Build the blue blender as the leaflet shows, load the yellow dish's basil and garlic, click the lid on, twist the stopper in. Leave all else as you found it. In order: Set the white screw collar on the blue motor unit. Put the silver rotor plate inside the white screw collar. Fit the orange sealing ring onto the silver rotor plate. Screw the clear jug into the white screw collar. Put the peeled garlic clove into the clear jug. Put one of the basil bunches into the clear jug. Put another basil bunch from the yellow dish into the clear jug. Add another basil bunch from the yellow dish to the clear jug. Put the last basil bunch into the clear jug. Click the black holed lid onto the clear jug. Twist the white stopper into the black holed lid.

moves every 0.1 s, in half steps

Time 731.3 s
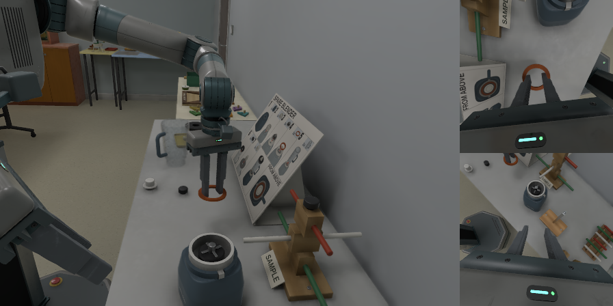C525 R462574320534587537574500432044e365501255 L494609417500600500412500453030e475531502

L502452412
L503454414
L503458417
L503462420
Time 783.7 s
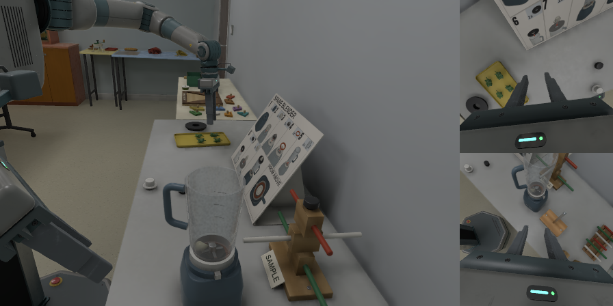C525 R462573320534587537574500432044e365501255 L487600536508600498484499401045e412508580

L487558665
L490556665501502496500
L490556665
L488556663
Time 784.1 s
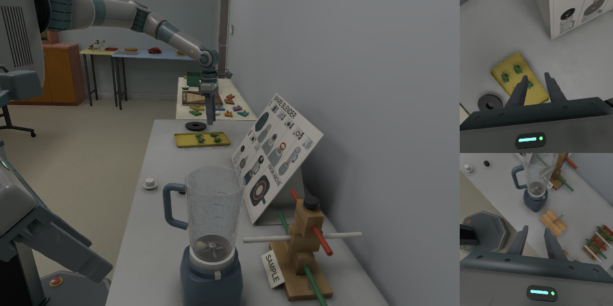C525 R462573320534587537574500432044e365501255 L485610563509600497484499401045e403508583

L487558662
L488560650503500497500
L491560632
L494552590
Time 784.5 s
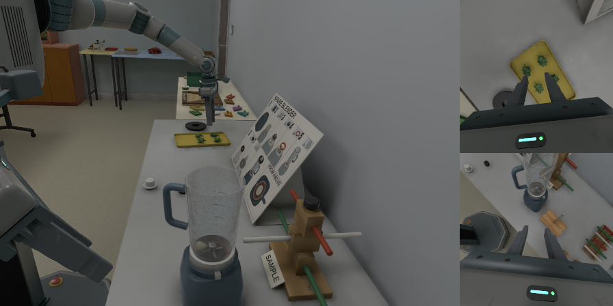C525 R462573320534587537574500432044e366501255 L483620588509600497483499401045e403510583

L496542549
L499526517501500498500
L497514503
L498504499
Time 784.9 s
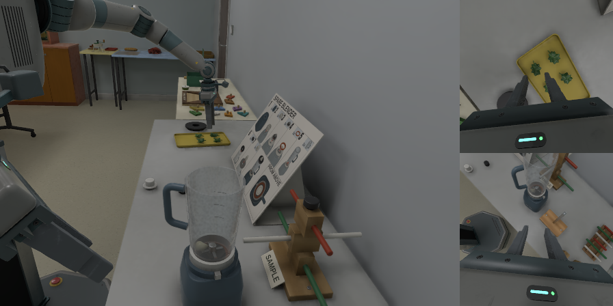C525 R462573320534587537574500432044e366501255 L483626594510599498483499401045e406512582

hold
hold
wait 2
L498498496
hold
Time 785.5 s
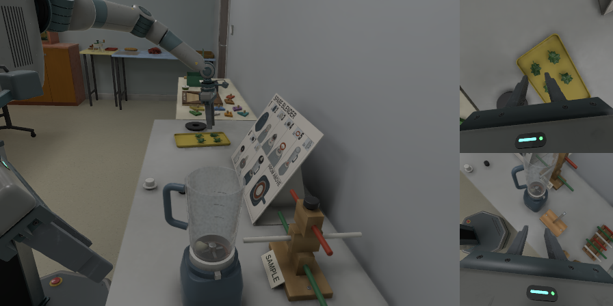C525 R462573320534587537574500432044e366501255 L483626594510599498483500401045e406512582

L498498496
hold
hold
L505506497500508500503e515500494
L515514494500518500500e527504489
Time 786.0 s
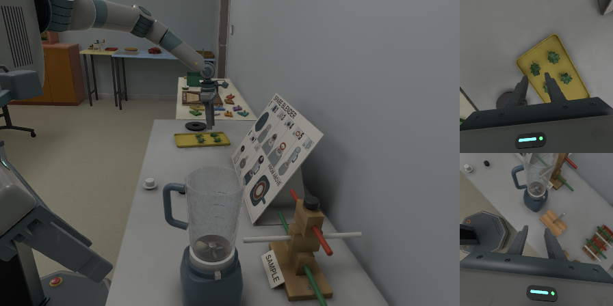C525 R462573320534587537574500432044e366501255 L483626593510599498483500402048e406512582

L526526490501528498500
L529534490501532498500
L522542492500526500500
L512544494
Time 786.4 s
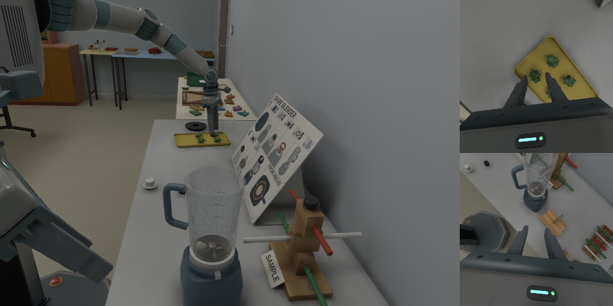C525 R462573320534587537574500432044e366501255 L487632592510599496468500405048e413515579

L506538499
L501528498
L498516499501500498500
hold
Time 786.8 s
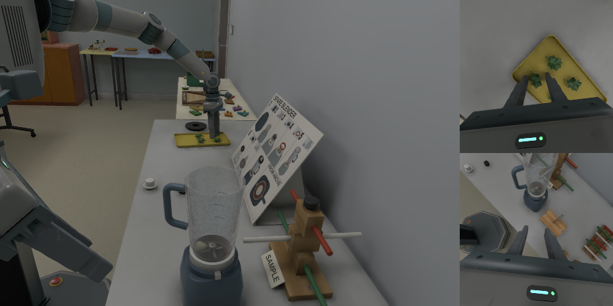C525 R462573320534587537574500432044e365501255 L488637592510599496465499406048e416518577

L498500499
L498498499500500500497
L497498500500500500496
L498498499500500500497
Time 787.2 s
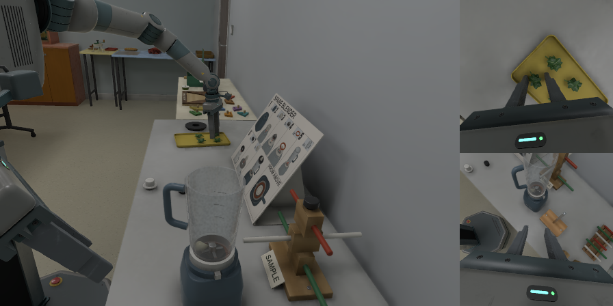C525 R462573320534587537574500432044e365501255 L488638592510599496465500406044e416519577

hold
L498496499500500500497
hold
L497496500500500500497
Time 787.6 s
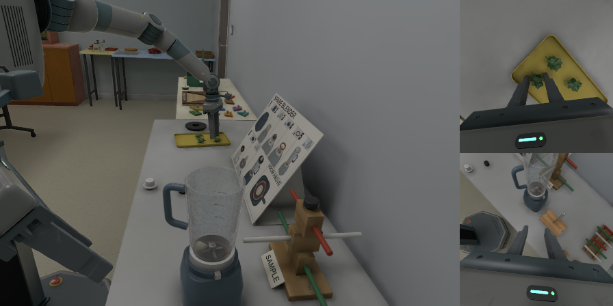C525 R462573320534587537574500432044e365501255 L488638592510599496465500406039e416519577

hold
L499498502500500500497
hold
L498498499500500500497
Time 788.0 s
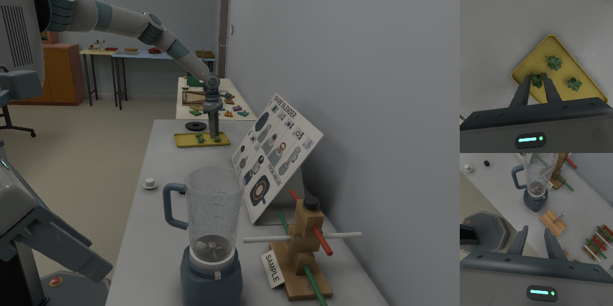C525 R462573320534587537574500432044e365501255 L488638592510599496465500406033e416519577

L498498499
L498498499501500498497
hold
L498498499500500500497
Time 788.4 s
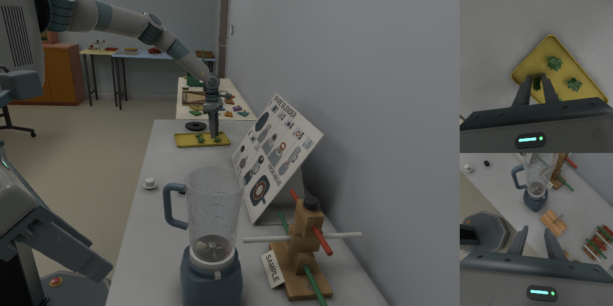C525 R462573320534587537574500432044e366501255 L488638592510599496465500406027e416518577

hold
L498498499500500500497
hold
L497496500500500500497
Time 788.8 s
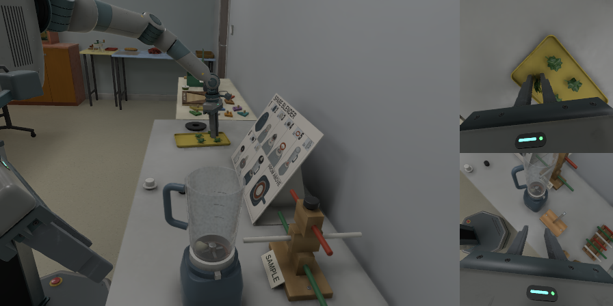C525 R462573320534587537574500432044e365501255 L488638592510599496465500406021e416519577

hold
hold
hold
L498486499
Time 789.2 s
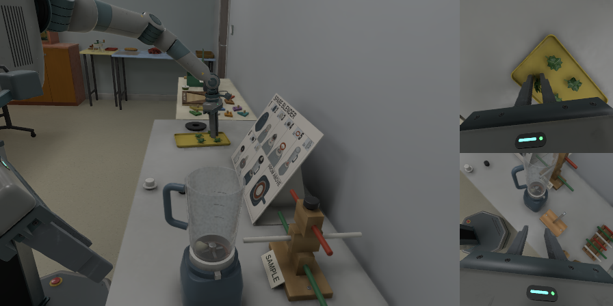C525 R462573320534587537574500432044e365501255 L488638592510599496465500406020e416519577

L500474497
L502458481
L504446460
L508438424
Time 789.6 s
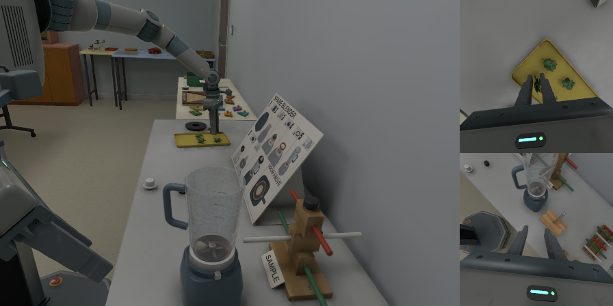C525 R462573320534587537574500432044e365501255 L489631588510599496465500406020e414516579

L513432392502500501500
L518430367
L519428356
L520428352500500503500
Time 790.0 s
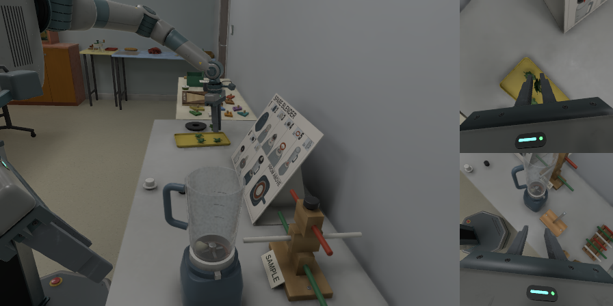C525 R462573320534587537574500432044e366501255 L492621568509600497465501406020e412512580

L519428350e536484488
L519430350
L519430350
L517430349500500503500
